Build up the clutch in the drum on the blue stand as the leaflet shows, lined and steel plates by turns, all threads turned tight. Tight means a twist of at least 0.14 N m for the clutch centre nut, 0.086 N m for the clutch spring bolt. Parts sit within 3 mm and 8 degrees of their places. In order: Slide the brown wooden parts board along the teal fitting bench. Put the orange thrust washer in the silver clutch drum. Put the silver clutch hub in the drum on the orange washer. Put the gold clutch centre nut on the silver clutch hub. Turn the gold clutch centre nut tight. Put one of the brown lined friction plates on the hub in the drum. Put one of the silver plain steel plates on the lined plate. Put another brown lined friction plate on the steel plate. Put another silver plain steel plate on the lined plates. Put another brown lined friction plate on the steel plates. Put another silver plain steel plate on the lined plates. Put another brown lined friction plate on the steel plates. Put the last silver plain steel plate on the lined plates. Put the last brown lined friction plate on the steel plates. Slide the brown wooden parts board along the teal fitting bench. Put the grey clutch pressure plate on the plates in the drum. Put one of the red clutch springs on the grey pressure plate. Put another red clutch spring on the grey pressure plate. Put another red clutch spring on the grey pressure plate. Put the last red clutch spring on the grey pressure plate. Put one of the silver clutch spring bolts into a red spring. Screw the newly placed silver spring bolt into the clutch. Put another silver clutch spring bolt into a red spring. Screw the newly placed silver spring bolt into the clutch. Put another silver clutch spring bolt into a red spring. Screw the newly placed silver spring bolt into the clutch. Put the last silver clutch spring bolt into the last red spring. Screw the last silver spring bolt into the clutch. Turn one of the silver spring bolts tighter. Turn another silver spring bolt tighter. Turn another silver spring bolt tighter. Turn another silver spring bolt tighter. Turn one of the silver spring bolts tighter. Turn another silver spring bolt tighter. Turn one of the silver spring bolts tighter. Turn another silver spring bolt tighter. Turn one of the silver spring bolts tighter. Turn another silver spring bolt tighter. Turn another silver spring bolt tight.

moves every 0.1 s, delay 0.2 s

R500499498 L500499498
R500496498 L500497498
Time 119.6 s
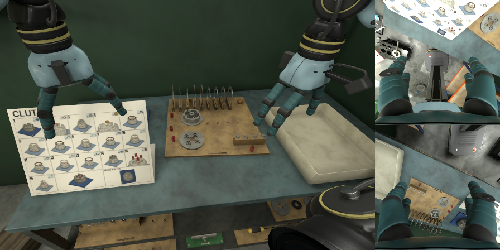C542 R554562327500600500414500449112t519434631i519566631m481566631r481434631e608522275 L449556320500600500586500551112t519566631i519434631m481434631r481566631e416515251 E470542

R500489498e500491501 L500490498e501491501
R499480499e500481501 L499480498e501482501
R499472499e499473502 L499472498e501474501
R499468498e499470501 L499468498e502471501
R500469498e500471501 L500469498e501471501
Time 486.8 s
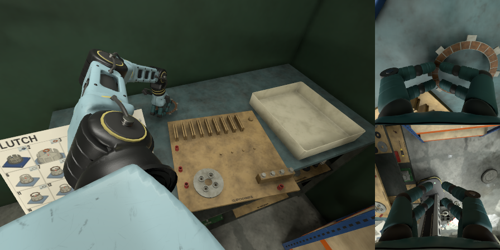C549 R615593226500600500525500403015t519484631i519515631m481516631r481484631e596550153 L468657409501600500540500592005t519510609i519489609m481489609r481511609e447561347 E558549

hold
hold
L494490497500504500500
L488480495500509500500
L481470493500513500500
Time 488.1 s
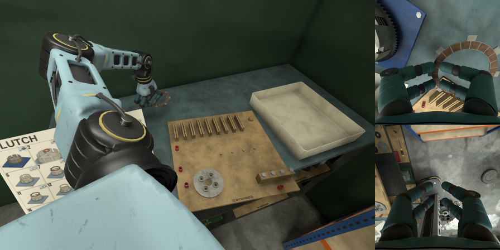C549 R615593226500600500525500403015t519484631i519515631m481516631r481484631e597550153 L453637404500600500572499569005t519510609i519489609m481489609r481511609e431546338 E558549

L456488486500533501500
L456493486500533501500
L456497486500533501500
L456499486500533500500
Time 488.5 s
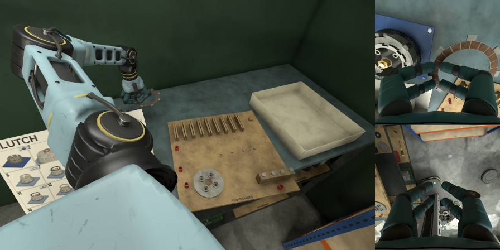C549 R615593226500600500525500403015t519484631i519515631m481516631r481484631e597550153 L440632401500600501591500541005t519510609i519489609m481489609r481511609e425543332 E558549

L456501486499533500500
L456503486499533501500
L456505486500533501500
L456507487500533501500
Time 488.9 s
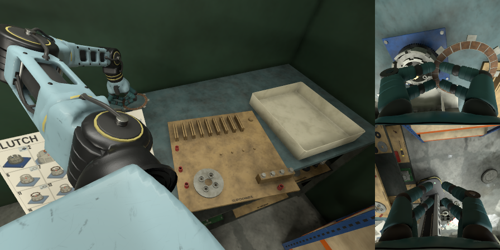C549 R615593227500600500525500403015t519484631i519515631m481516631r481484631e597550153 L427632397500600500600500507005t519510609i519489609m481489609r481511609e422542328 E558549

L457509487500532500500
L460509488500529500500e492511492
L467508489500525500500
L478505492500517501500
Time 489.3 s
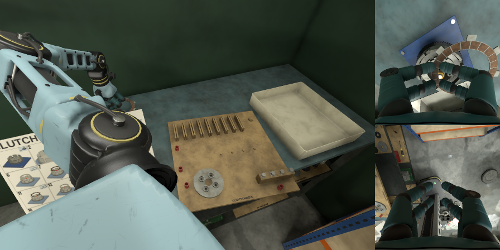C549 R615593227500600500525500403015t519484631i519515631m481516631r481484631e597550153 L413635393500600500596500472005t519510609i519489609m481489609r481511609e419543326 E558549

hold
L495500497
hold
hold
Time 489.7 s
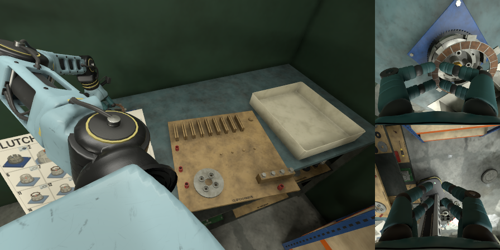C549 R616593227500600500525500403015t519484631i519515631m481516631r481484631e597550153 L407636391499600500590500455005t519510609i519489609m481489609r481511609e418545324 E558549

hold
Re500505501 L499505499e500507500
L500512499
L500517499
L500518499
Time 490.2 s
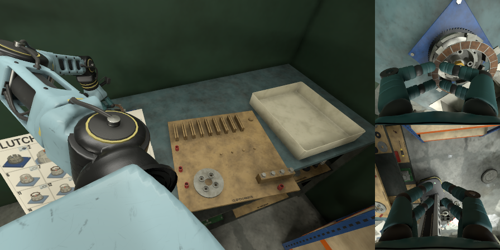C549 R616592227500600500525500403015t519484631i519515631m481516631r481484631e597550153 L406636391499600500589501455005t519510609i519489609m481489609r481511609e418545325 E558549

L500514499
Lt500494496i500508495m500508495r500490492
Lt500498498i500503498m500503498r500496497
Lt500501500i500499500m500499500r500501500
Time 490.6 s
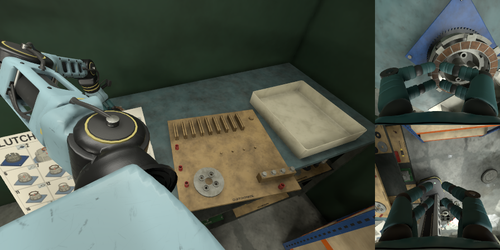C549 R616591227500600500525500403015t519484631i519515631m481516631r481484631e597549153 L407640391499600500589501455005t519510609i519489609m481489609r481511609e419547326 E558549

Lt500504500i500497500m500497500r500504500
Lt500506500i500494500m500494500r500506500
Lt500508500i500492500m500492500r500508500
hold
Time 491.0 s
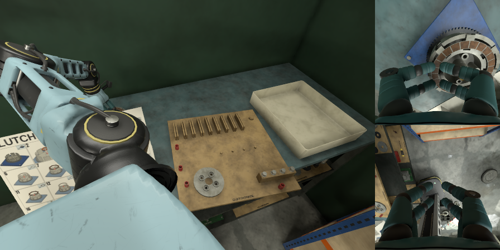C549 R616591227500600500525500403015t519484631i519515631m481516631r481484631e597549153 L406641391499600500589501455008t519512609i519488609m481488609r481513609e419547326 E558549

Lr500503500
hold
hold
L500493499
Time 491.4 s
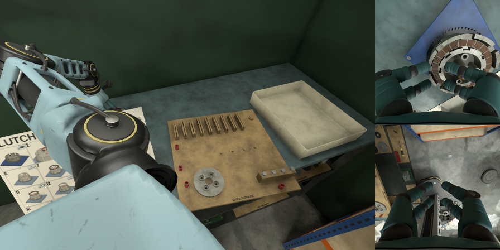C549 R616591227500600500525500403015t519484631i519515631m481516631r481484631e597549153 L406641391499600500589501455022t519519609i519481609m481481609r481519609e419547326 E558549

L500486499
L499481499
L500480498
L506482495
L513484492
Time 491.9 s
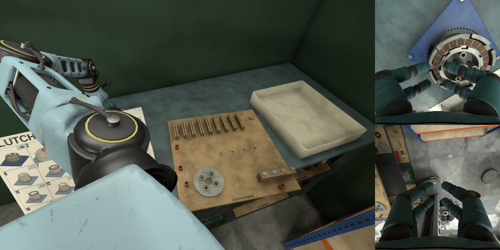C549 R616591227500600500525500403015t519484631i519515631m481516631r481484631e597549153 L406637391499600500589501455022t519519609i519481609m481481609r481519609e418545325 E558549

L520484489
L523484488
L523485488
L520486489
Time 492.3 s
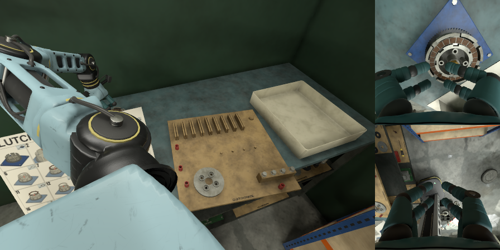C549 R616591227500600500525500403015t519484631i519515631m481516631r481484631e597549153 L410632389499600500589501455022t519519609i519481609m481481609r481519609e417540321 E558549

L514490492
hold
hold
hold
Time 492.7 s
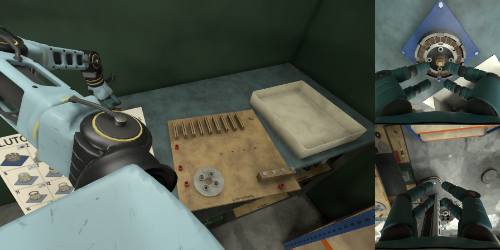C549 R616591227500600500525500403015t519484631i519515631m481516631r481484631e597549154 L416629387499600500589501455022t519519609i519481609m481481609r481519609e416536319 E558549

hold
Lt500500501i500500501m500500501
Lt500505507i500495507m500495507r500505507
Lt500519518i500481519m500480518r500520518
Lt500534521i500464522m500464522r500537522
Lt500539515i500462516m500462516r500538516
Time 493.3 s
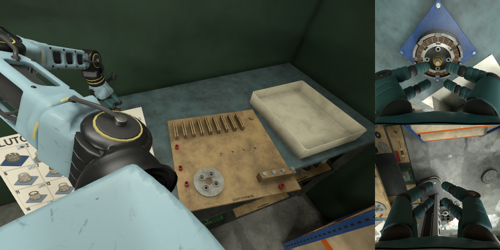C549 R616591227500600500525500403015t519484631i519515631m481516631r481484631e597549154 L417628386499600500589501455027t519522613i519479612m481479612r481521612e416536319 E558549

Lt500527506i500468506m500468506r500532506
hold
Lt500506499
Li500497500m500497500
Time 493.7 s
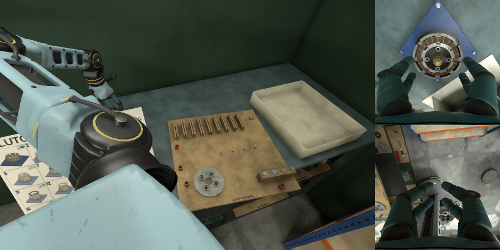C549 R616591227500600500525500403015t519484631i519515631m481516631r481484631e597549153 L417628386499600500589501455107t519562632i519439631m481439631r481561632e416536319 E558549

Le498503498
Lt500501500e494511495
Le490520491
Le488527488
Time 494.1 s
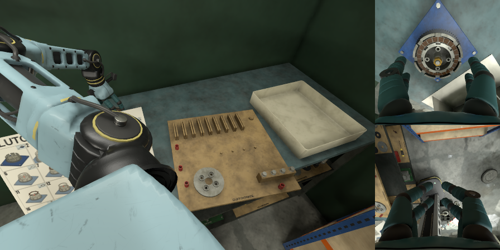C549 R616591227500600500525500403015t519484631i519515631m481516631r481484631e597549153 L417628386499600500589501455112t519566631i519434631m481434631r481567631e415537319 E558549

Le488532486
Le490534488
Le491536488
Le495534490
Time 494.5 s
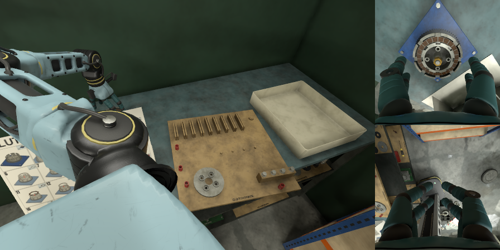C549 R616591227500600500525500403015t519484631i519515631m481516631r481484631e597549154 L417628386499600500589501455112t519566631i519434631m481434631r481567631e412546315 E558549

hold
L500500499
hold
hold
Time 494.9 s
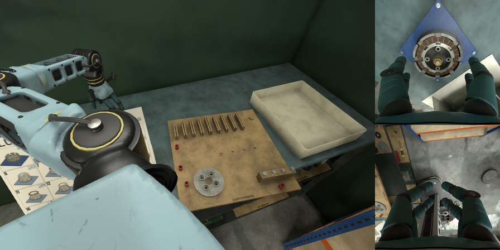C549 R616591227500600500525500403015t519484631i519515631m481516631r481484631e597549154 L417628386499600500589501455112t519566631i519434631m481434631r481567631e411554312 E558549

hold
hold
L512497497500502499500t500488500i500512500m500512500r500487500
L525495497500505499500
L546492500500509500500t500489500i500511500m500511500r500488500
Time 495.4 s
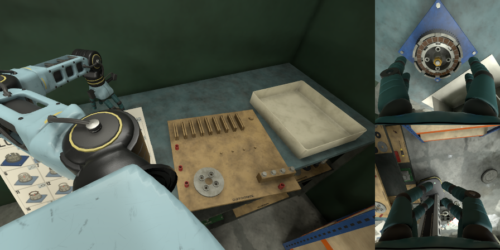C549 R616591227500600500525500403015t519484631i519515631m481516631r481484631e597549154 L417628386499600500589501455112t519564631i519435631m481435631r481565631e411555312 E558549

L562490504500513500500t500490499i500510499m500510499r500489499e508499516
L576489509500516500500t500489500i500511500m500511500r500488500e513498525
L584489512500517499500t500489500i500511500m500511500r500488500e519501533
L587490512500518499500t500488500i500511500m500512500r500487500e525500539
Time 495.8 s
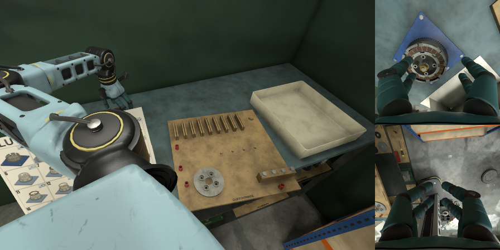C549 R616591227501600500525500403015t519484631i519515631m481516631r481484631e597549154 L434626388499600500583501445083t519549631i519450631m481450631r481549631e412554316 E558549

L589492510500518499500t500488500i500511500m500511500r500488500e528501539
L589494505500519499500t500488500i500511500m500511500r500488500e531499539
L589496497500519499500t500488500i500512500m500512500r500488500e533499537
L588497487500519499500t500488500i500512500m500512500r500488500e533499533
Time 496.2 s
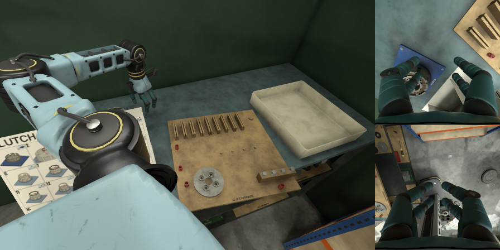C549 R615591227500600500525500403015t519484631i519515631m481516631r481484631e597549153 L461624391499600500571501430056t519534631i519462631m481462631r481535631e420554328 E558549

L587499477500518499500t500488500i500512500m500512500r500488500e533500530
L585501466500518499500t500495500i500512500m500512500r500493500
L584504456500518499500t500495500i500506500m500506500r500495500
L583510447500518499500t500498500i500506500m500505500r500496500
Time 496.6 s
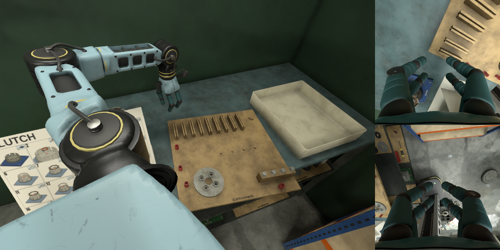C549 R615591226500600500525500403015t519484631i519515631m481516631r481484631e597549153 L488623386499600500556500417030t519521631i519475632m481475631r481523631e430553338 E558549

L581516441500518499500t500494498i500506498m500506498r500493498
L579524438500518499500t500499500i500502500m500502500r500499500
L576531438500517499500i500501500m500501500r500499500e560505525
L572536442499516499500r500501501e566507521
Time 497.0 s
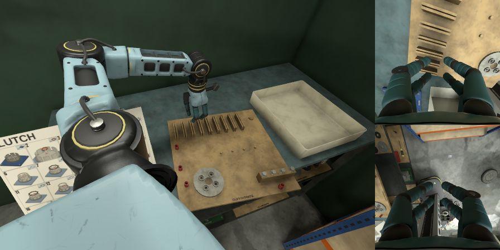C549 R615591226501600500525500403015t519484631i519515631m481516631r481484631e597549153 L513627370499600501539501408019t519517630i519482631m481482631r481518630e443554346 E558549

L565538449499514499500e567508516
L553533461500512498500
L540525472500509498500
L524515484
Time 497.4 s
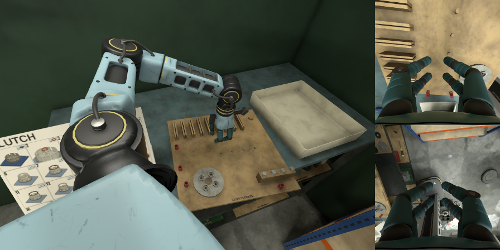C549 R615591226500600500525500403015t519484631i519515631m481516631r481484631e596549153 L534639354499600500524500403021t519519631i519481631m481481631r481519631e463556352 E558549

L512508492
L504503497500501499500
hold
hold
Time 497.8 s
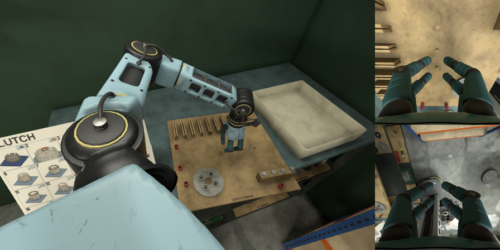C549 R615591226500600500525500403015t519484631i519515631m481516631r481484631e596549153 L541643350500600500519500402021t519519631i519481631m481481631r481519631e470558353 E558549

hold
hold
hold
L498500501
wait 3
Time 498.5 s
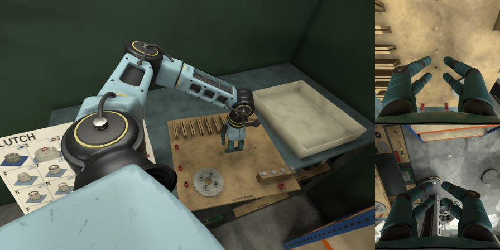C549 R615591226500600500525500403015t519484631i519515631m481516631r481484631e596549153 L541643351500600500519500402021t519519631i519481631m481481631r481519631e470558353 E558549

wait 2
L499502499
L499504499
L499506499
L499507499
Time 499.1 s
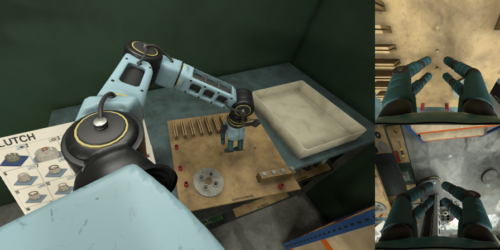C549 R615591226500600500525500403015t519484631i519515631m481516631r481484631e596549153 L541644351500600500519500402021t519519631i519481631m481481631r481519631e470558353 E558549

L499507499
L499507499
L499507499
L499508499
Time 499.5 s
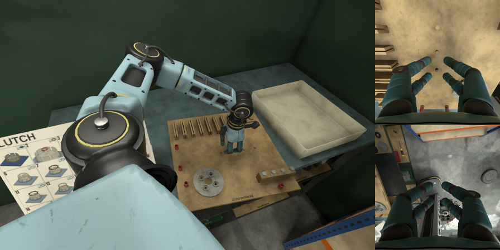C549 R615591226500600500525500403015t519484631i519515631m481516631r481484631e596549153 L541646351500600500519500402021t519519631i519481631m481481631r481519631e470559352 E558549

L499508499
L499508499
L499507499
L499507500
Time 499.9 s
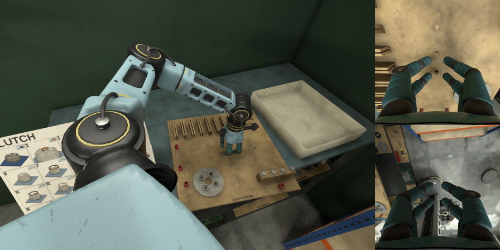C549 R615591226500600500525500403015t519484631i519515631m481516631r481484631e596549153 L540648351500600500519500402021t519519631i519481631m481481631r481519631e471560352 E558549

L500506500
L500506500
L499506500
L499506499
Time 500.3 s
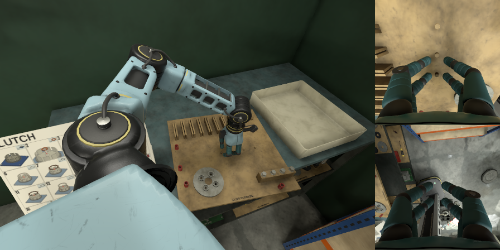C549 R615591226500600500525500403015t519484631i519515631m481516631r481484631e596549153 L541651351500600500519500402021t519519631i519481631m481481631r481519631e472561352 E558549

L499505499
L499505499
L499505499
L499505499
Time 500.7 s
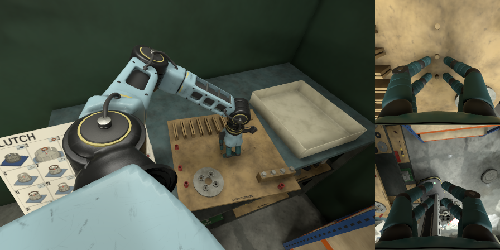C549 R615591226500600500525500403015t519484631i519515631m481516631r481484631e596549153 L540653351500600500519500402021t519519631i519481631m481481631r481519631e473561352 E558549

L499499499
Lt500501500
hold
hold
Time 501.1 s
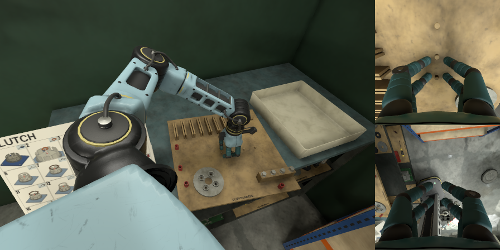C549 R615591226500600500525500403015t519484631i519515631m481516631r481484631e596549153 L540653351500600500519500402021t519519631i519481631m481481631r481519631e473561352 E558549

hold
hold
Lt500495500i500505500m500505500r500495500
L500500500
Lt500495500i500505500m500505500r500495500
